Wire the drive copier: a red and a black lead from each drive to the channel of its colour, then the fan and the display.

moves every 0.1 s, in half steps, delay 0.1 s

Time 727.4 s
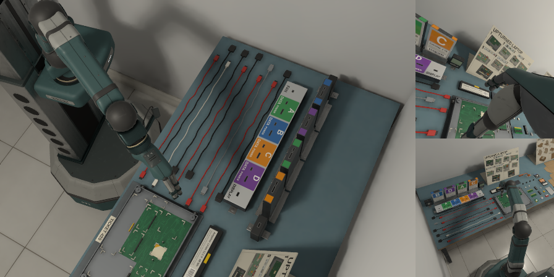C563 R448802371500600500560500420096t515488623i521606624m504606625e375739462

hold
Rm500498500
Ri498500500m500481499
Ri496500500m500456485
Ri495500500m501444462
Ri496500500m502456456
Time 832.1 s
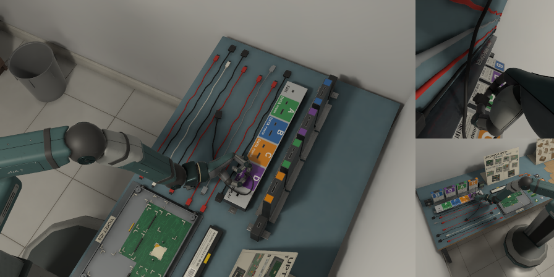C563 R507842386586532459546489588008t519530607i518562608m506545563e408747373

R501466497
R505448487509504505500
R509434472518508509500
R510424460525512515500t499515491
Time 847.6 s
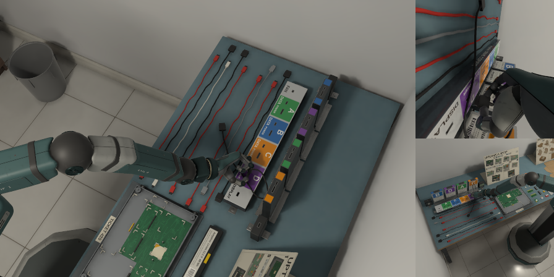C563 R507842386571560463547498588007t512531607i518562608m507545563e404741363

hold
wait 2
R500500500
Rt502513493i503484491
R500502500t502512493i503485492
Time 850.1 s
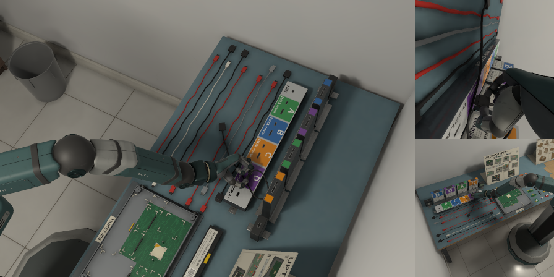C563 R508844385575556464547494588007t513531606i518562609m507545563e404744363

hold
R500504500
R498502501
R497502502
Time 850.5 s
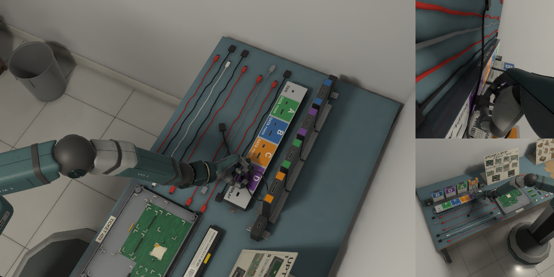C563 R507845385575556464547494588007t512531606i518562609m507545563e404745363

R495502503501500502500
R495502503
R498502501
R502502499
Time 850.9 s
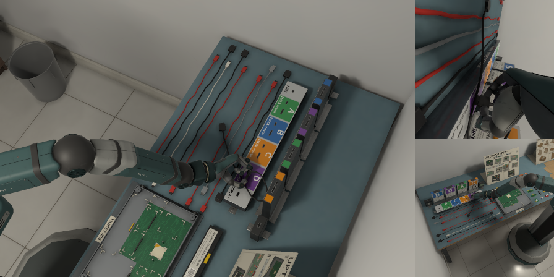C563 R507845386574557464547494588007t512531606i518562609m507545563e404744363

R503502498
hold
R503500501
R499500503
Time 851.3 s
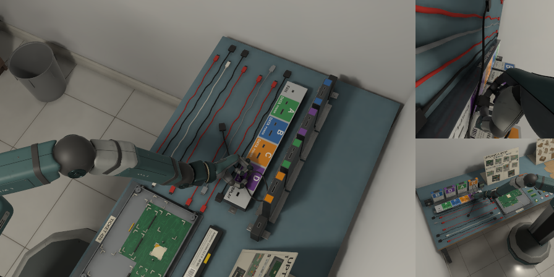C563 R507845385574557464547494588007t513531606i518562609m507545563e404745363

hold
R499500503
hold
hold
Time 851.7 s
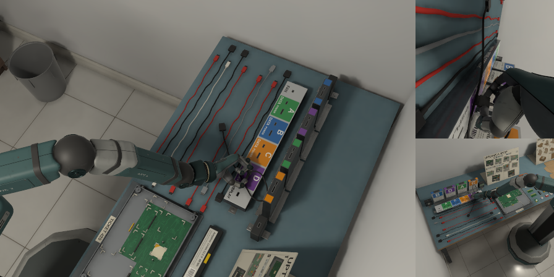C563 R507845386574557464547494588007t512531606i518562609m507545563e404745363

R499502503495498496500
R499502503492494491500
R499504506493494488500
R499504506494496487500
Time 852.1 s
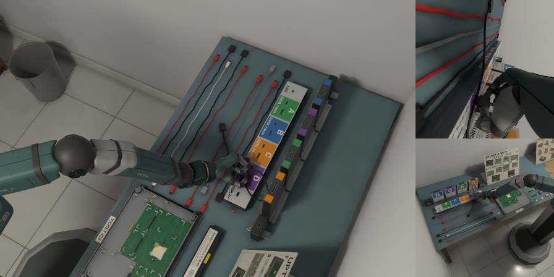C563 R507845386577552464544496589007t512531606i518562609m507545563e403746364

R499504506495496489500
R499504503498498489500
R499504503503500489500
R498504501505500490500
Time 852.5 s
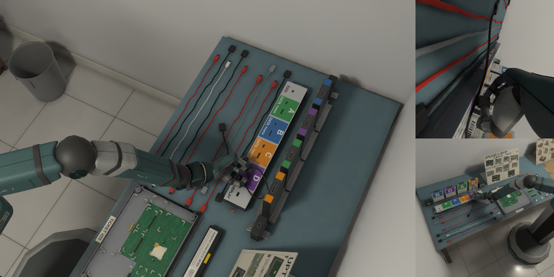C563 R507845387582545465542494590007t511531606i518562609m507545563e403749364

R498504501509502492500
R500504500510502494500
R500506500508502495500t504508497i503487492
R500506500507502496500
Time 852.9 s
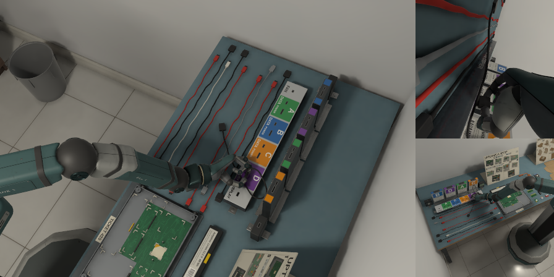C563 R507845387584542466543486589007t511531606i518562609m507545563e403751364

hold
hold
R500506500504502500500t504509497i502485492
R501506497509502499500t505511495i502484490
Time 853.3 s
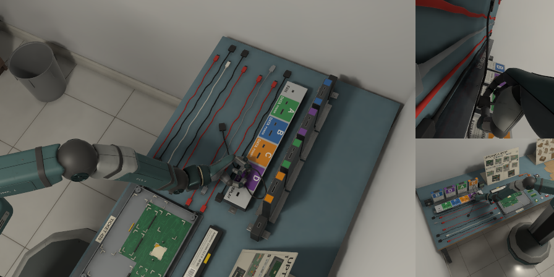C563 R507845387584542467543483589007t511531606i519562608m507545563e403752363

R501508497509502499500
R499510498507502500500
R499510498506502501500i500484491
hold
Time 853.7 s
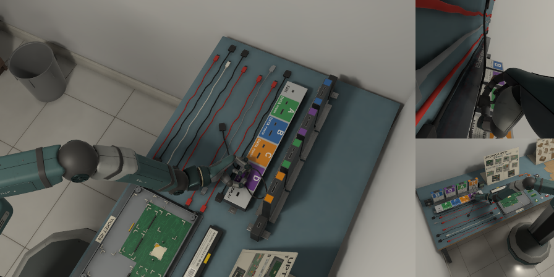C563 R507845386584544468545477587005t511533605i521562608m507545563e403753363

R497510499502500499500
Ri503483490
hold
hold
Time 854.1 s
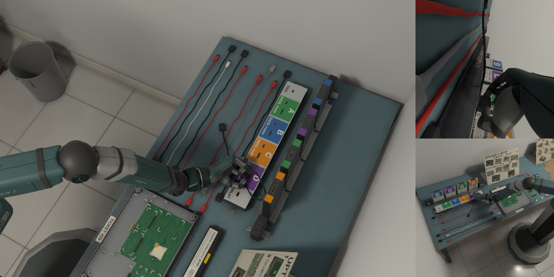C563 R506845386584544468545476586006t511532605i518562608m507545563e403753363

hold
R500508500502500506500t505509497i503484490
R500506500504502510500t505508497i503485491
R499506498505502511500t505507498i501486492
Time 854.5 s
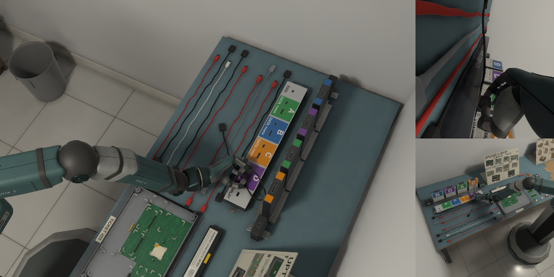C563 R507845386583546468546476586005t511532605i524562609m507545563e403752363

R499508498506502513500t505506499i496489494
R500506500507504512500i500487493
R498506501507504512500t505506498
R498506501506504513500
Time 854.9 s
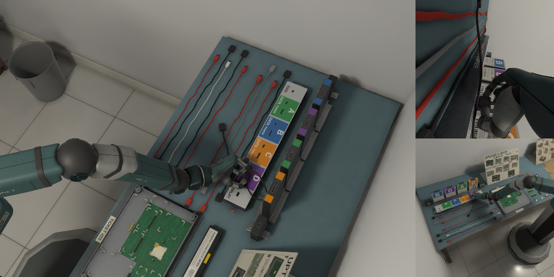C563 R506846386578554469550476584007t511531607i518562608m507545563e404749363

R500504500505502511500
R498504501504502507500
R498506501i503488493
hold
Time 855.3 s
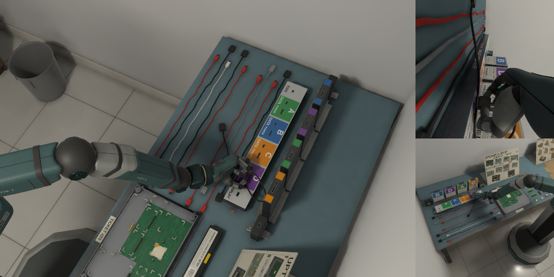C563 R506846386574560470552476582007t511531607i518562608m507545563e404747363

hold
hold
hold
R498502501
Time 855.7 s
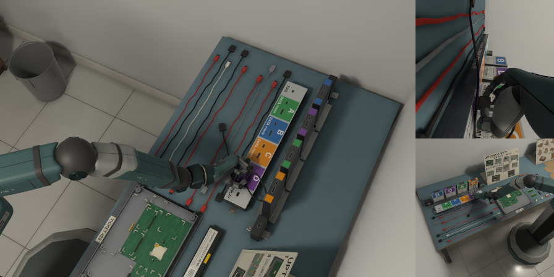C563 R507846386574560470552476582007t511531607i520562608m507545563e404747363

R498496501t505508497i501487493
R498492501
R498490501
R498492501
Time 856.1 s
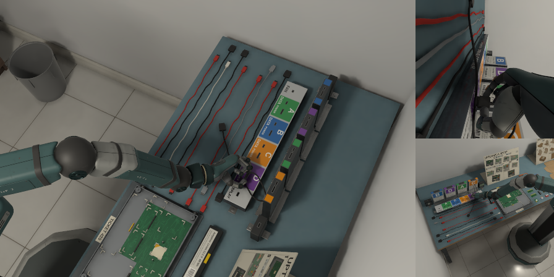C563 R506845386574560470552477582007t513530607i519562608m507545563e404746363

hold
hold
hold
hold
R500484500
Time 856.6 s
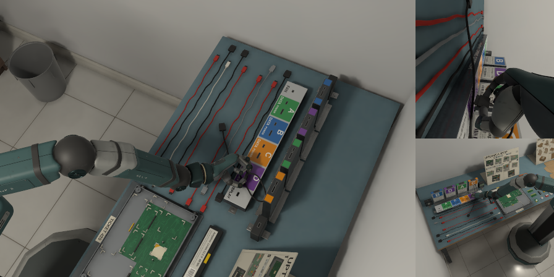C563 R506844386574560470552476582008t513530607i519562608m507545563e404745363

R496468500498500501500
R484454505493496500500
R472446508488492500500
R455436512481490500500
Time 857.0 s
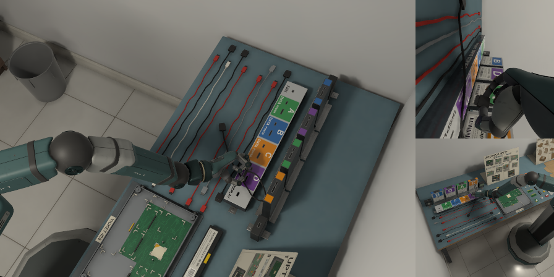C563 R504837387575559469551479584008t513530607i519562608m507545563e403734364

R446434512479488501500
R462456507487492501500
hold
hold
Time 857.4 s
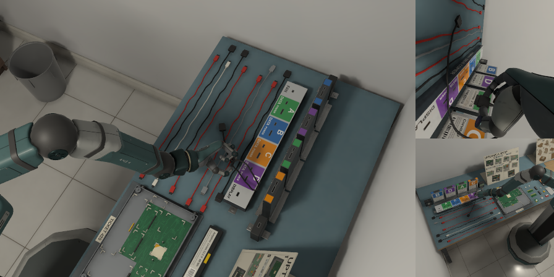C563 R495826389577556468545489589008t513530607i519562608m507545563e400722365

Rt502509495
hold
hold
R500500500 B503500497
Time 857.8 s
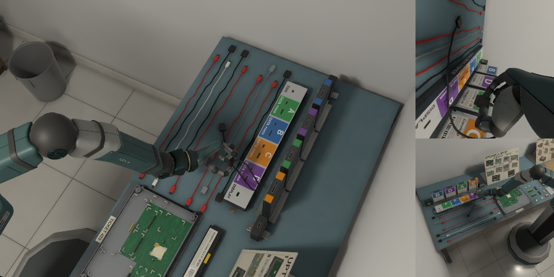C563 R496826389577556468545489589008t513530607i519562608m507545563e400722365

B515500487
B531499473
R504504502 B545499464
B551499460
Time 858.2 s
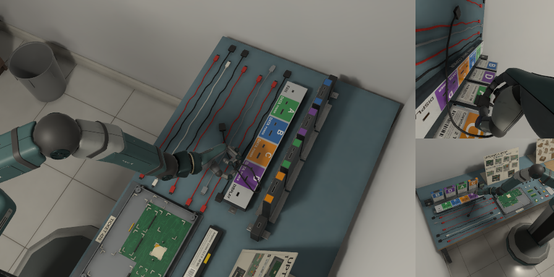C563 R503826385574556463551489585008t513530607i519562608m507545563e407722368

B551499459
B543499463
B529500474
R499498499 B513500488
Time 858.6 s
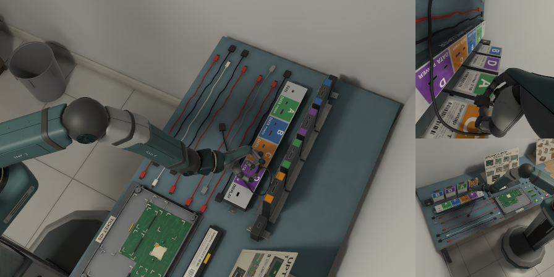C563 R518826381569556455560489579008t513530607i519562608m507545563e419722375

R496496498
hold
hold
hold
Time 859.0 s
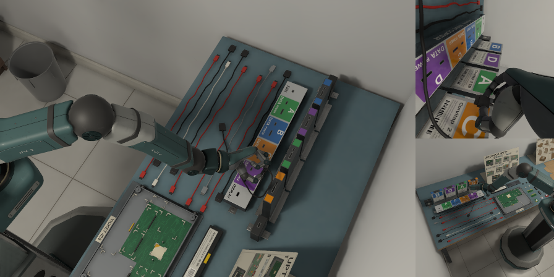C563 R518826381569556454561489579008t513530607i519562608m507545563e420722375

hold
hold
hold
hold
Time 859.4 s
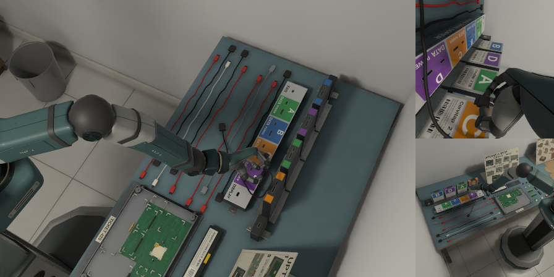C563 R518826380569556454561489578008t513530607i519562608m507545563e420722375

R474526513490494501500
R451552527481486504500
R445562529481486504500
R455556522486488502500
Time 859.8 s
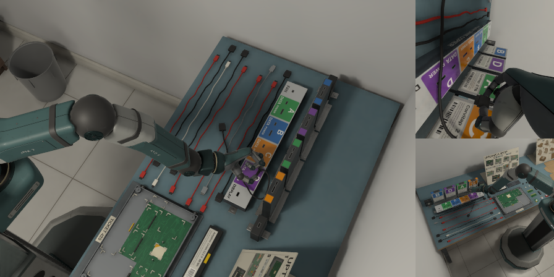C563 R512833384571553454556497583008t513530607i519562608m507545563e420725378

R474548510491494503500
R490538504496496501500
R497522503
hold
